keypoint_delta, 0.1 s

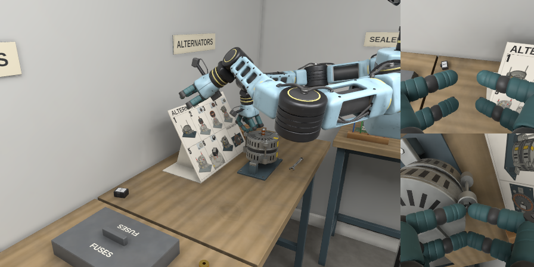R 211 425 1195, 13 99 10, -54 -1 84, 1, tips 19 -9 109, 19 9 109, -19 5 107, -19 -4 107. L -51 234 937, -71 61 34, 43 0 90, 18, tips 19 17 109, 19 -17 109, -19 -18 109, -19 17 108. Base. Camera 565, 0 34 94, 100 0 0

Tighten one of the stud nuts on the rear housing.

R499503500500499501508499495t500516485i500477477m500482481r500519480 L500500500498500497501500505t500500500i500500500m500500500r500500500 B500500500
